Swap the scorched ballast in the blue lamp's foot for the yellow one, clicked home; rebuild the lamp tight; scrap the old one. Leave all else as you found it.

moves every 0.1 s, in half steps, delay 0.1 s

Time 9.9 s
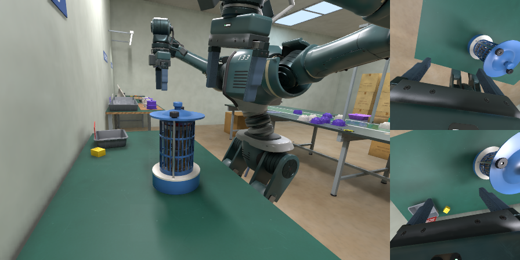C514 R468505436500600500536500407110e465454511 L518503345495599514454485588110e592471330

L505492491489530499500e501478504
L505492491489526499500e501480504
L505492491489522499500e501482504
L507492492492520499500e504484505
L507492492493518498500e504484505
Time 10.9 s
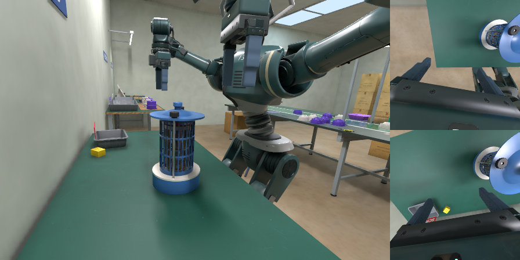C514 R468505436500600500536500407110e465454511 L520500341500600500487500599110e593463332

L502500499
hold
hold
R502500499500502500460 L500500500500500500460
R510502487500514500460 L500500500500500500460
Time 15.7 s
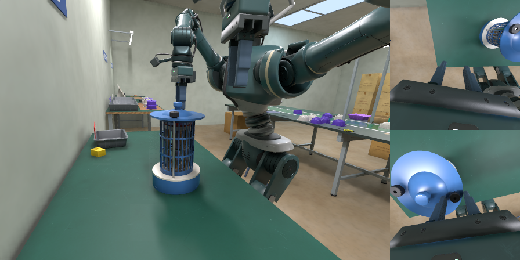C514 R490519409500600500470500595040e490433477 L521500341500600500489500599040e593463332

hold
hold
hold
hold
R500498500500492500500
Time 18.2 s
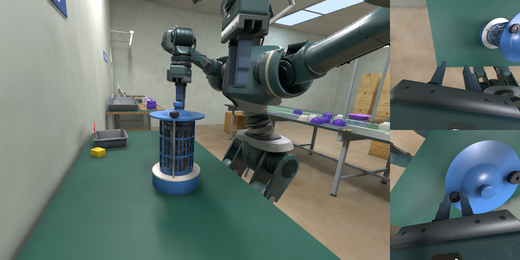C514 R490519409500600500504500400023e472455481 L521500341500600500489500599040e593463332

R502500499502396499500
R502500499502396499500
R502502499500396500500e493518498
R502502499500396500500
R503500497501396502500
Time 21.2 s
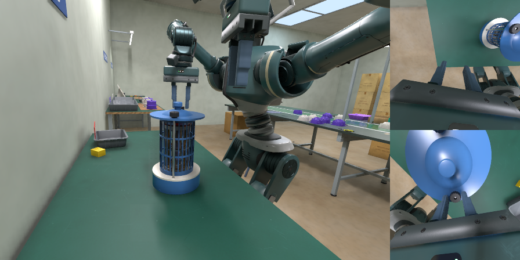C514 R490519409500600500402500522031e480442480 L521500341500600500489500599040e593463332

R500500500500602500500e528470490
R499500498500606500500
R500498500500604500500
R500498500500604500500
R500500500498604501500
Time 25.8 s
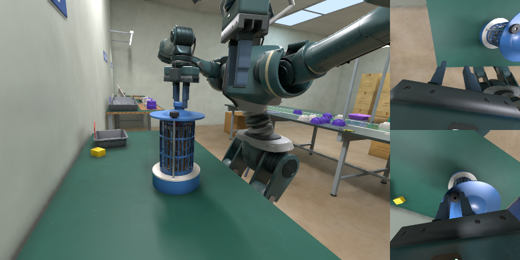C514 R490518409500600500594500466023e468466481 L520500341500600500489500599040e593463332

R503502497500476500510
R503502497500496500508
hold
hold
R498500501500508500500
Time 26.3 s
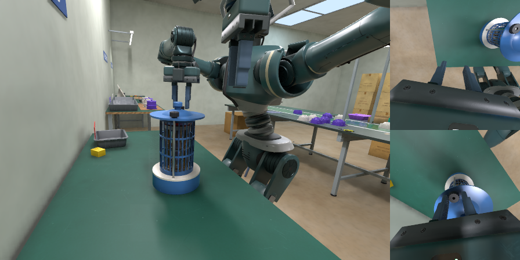C514 R490519409500600500597500476031e468466481 L521500341500600500489500599040e593463332

R498500501500544500500
R500500500500584500500
R500500500500600500500e506478501
R500500500500604500500
R500500500500606500500 L500500500
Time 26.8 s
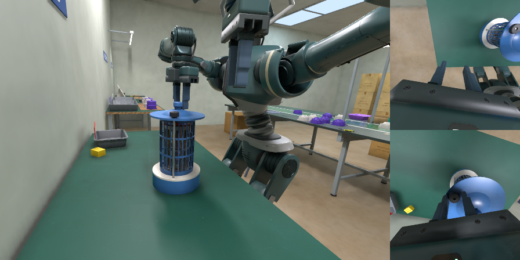C514 R490518409500600500558500419031e469462481 L521500341500600500489500599040e593463332

R500500500500606500500
R500498500500604500500
R500500500500604500500e508478501
R500500500500604500500
R500500500498606501500
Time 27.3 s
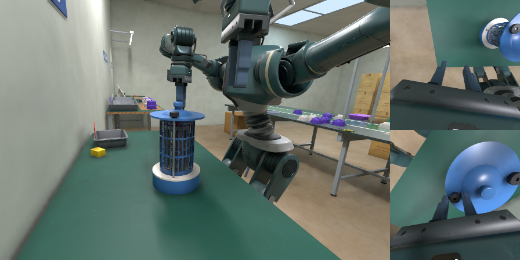C514 R490519409500600501465501406031e471457481 L521500341500600500489500599040e593463332

R500500500498606501500
R500500500499606498500e511474501
R498498501499604498500
R498500501500604500500
R500500500500604500500
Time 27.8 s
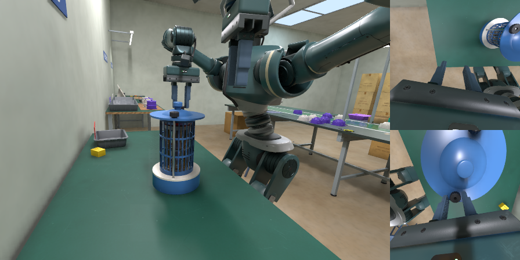C514 R490519409500600500402500478031e474451481 L521500341500600500489500599040e593463332

R500500500500604500500
R500500500498604501500
R500500500498604501500e523468497
R500500500500604500500
R500498500500606500500
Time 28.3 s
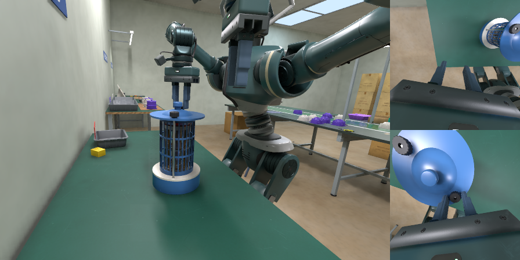C514 R490519409500600500427500569031e479444480 L521500341500600500489500599040e593463332

R500498500500604500500
R500500500500604500500
R497500500500604500500
R497500500498604501500
R500500500498604501500e537468491
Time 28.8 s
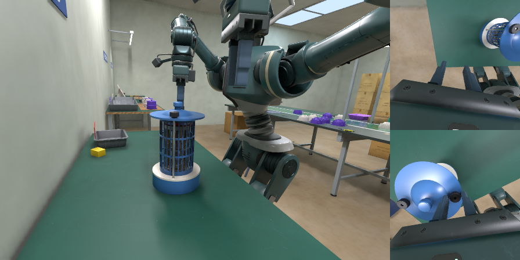C514 R490519409500600500517500599031e486437479 L521500341500600500489500599040e593463332

R501498502499604498500
R500498500499604498500
R498500501500598500500
R500500500500560500500
R500500500500522500500
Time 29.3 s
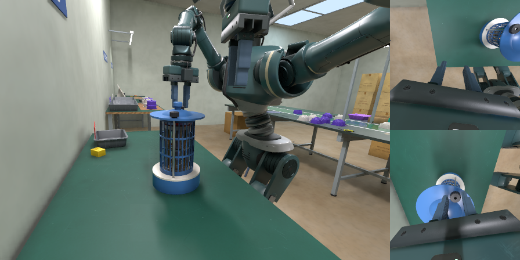C514 R490518409500600500585500553031e495430476 L521500341500600500489500599040e593463332

hold
R500500500500500500469
hold
hold
hold
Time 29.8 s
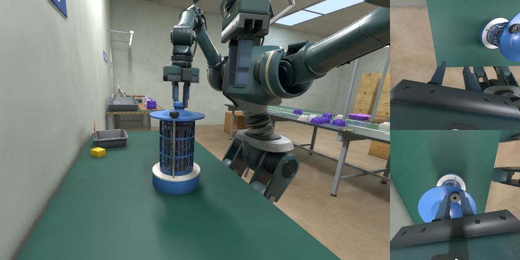C514 R490519409500600500586500551023e495430476 L521500341500600500489500599040e593463332

hold
hold
R499500498500456500500
R499500498500412500500
R500500500500396500500
R500500500500394500500
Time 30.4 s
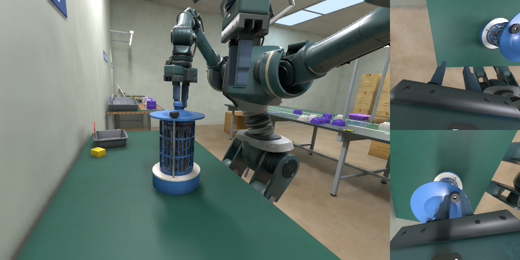C514 R490518409500600500550500587023e489434478 L521500341500600500489500599040e593463332

R500500500500394500500
R500502500500396500500
R502502499501394502500
R502502499501394502500e477524503
R502502499502394499500
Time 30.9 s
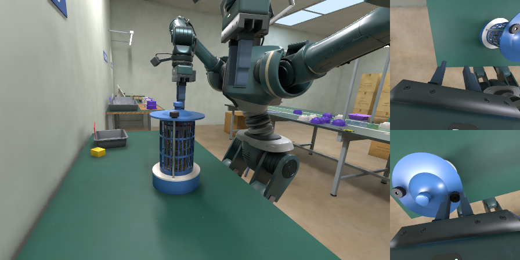C514 R490518409500600499455500589023e481441480 L520499341500600500489500599040e593463332

R502502499502396499500
R502502499502396499500
R502502499501394502500
R503502500501396502500
R503502500502394499500e487522500
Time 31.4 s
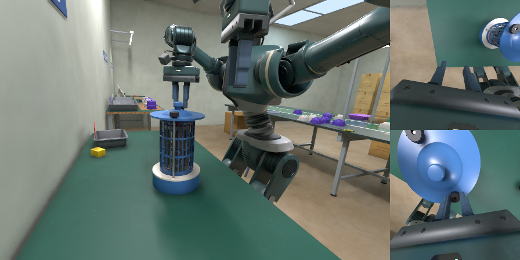C514 R490518409500600500401500512023e475449481 L521500341500600500489500599040e593463332

R502502499502396499500
R502502499501394502500
R502502499500394500500
R502502499500396500500
R502502499500394500500
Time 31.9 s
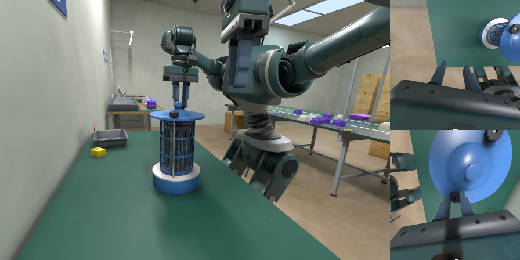C514 R490518409500600500434500424023e471456481 L521500341500600500489500599040e593463332

R502502499502394499500
R502502499500396500500e495518497
R502502499500394500500
R502502499501394502500
R502502499501394502500
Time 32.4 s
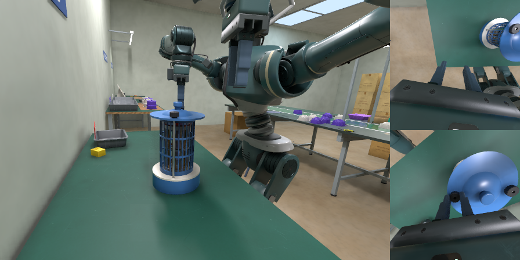C514 R490518409500600500528500404023e469461481 L521500341500600500489500599040e593463332

R502502499500396500500
R502502499502396499500
R503502497503394500500e499510496
R503502497501402502500
R503502497500438500500
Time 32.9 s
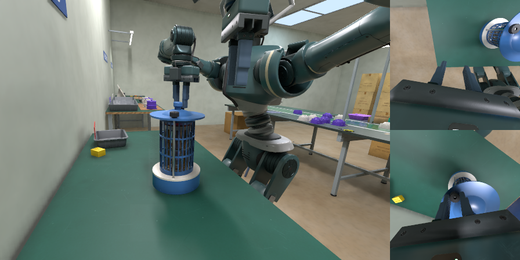C514 R490518409500600500594500467023e468466481 L520499341500600500489500599040e593463332

R503502497500476500510
R503502497500496500508
hold
hold
R500500500500508500500
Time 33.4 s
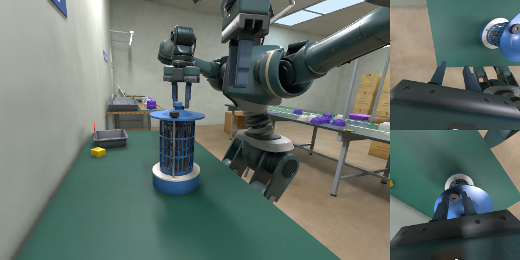C514 R490518409500600500597500477031e468466481 L521500341500600500489500599040e593463332

R500500500500544500500
R500500500500582500500
R500500500500600500500
R500500500500606500500
R500500500500606500500e507478502
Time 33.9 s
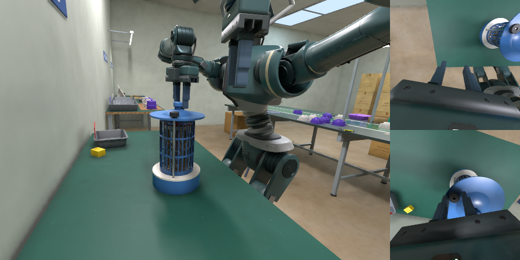C514 R490518409500600500559500419031e469464481 L521500341500600500489500599040e593463332

R500500500500604500500
R500500503500602500500
R500500500500604500500
R500500500500606500500
R500500500498606501500e510474502
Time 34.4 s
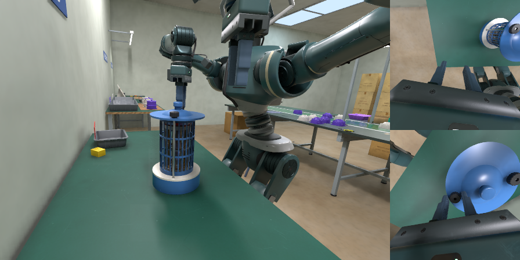C514 R490518409500600500465500406031e471458481 L521500341500600500489500599040e593463332

R498500501498604501500
R500498500499604498500
R500500500499606498500
R500500500500606500500e514472499
R500500500500604500500
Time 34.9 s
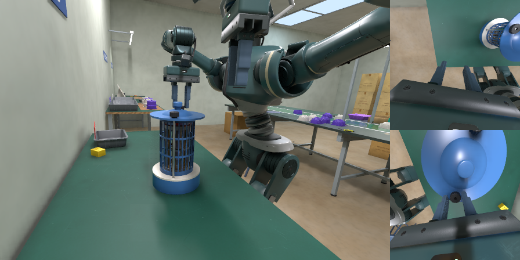C514 R490518409500600500403500477031e474452481 L520500341500600500489500599040e593463332

R499500498500604500500
R498500501500604500500
R498498501498604501500
R500500500498604501500e522468495
R500500500500604500500
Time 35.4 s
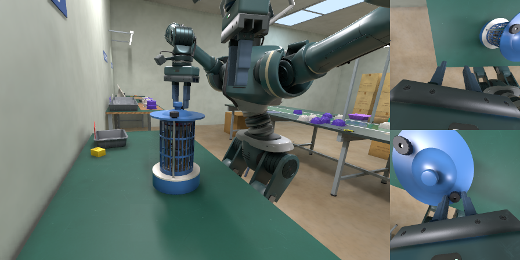C514 R490518409500600500426500568031e478444481 L521499341500600500489500599040e593463332

R500498500500606500500
R500500500500606500500
R500500500500604500500
R499500498500604500500
R500498500498604501500
